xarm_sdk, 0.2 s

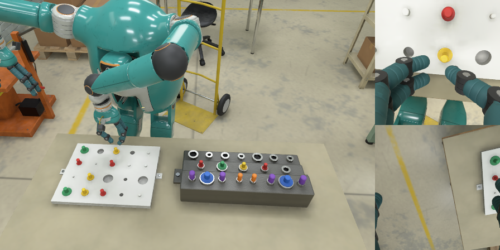R 340 -285 276, 0 0 -100, 0 100 0, 126, tips 0 -75 146, 12 74 147, -12 74 147. L 328 32 82, 5 11 -99, 17 -98 -10, 17, tips 0 18 145, 12 -17 147, -12 -16 147. Base. Camera 960 456 830, -71 -17 -69, -23 97 0
right.set_servo_cartesian([340.5, -285.4, 275.6, 180.0, 0.1, -180.0])
right.set_gripper_position(850)
right.move_thumb(0.0, -74.9, 145.6)
right.move_index(11.5, 73.7, 146.7)
right.move_middle(-11.5, 73.7, 146.7)
left.set_servo_cartesian([327.8, 31.5, 81.7, -174.3, -3.8, 9.6])
left.set_gripper_position(116)
left.move_thumb(0.0, 17.5, 144.9)
left.move_index(11.5, -17.0, 146.6)
left.move_middle(-11.5, -16.3, 146.5)
base.move(0.0, 0.0, 0.0)

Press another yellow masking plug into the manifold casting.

right.set_servo_cartesian([340.2, -285.1, 276.2, 180.0, 0.1, -180.0])
right.move_index(11.5, 73.6, 146.8)
right.move_middle(-11.5, 73.6, 146.8)
left.set_servo_cartesian([327.4, 20.1, 80.8, -174.6, -3.9, 9.6])
left.set_gripper_position(115)
left.move_thumb(0.0, 17.7, 144.9)
left.move_index(11.5, -16.6, 146.5)
left.move_middle(-11.5, -16.4, 146.4)
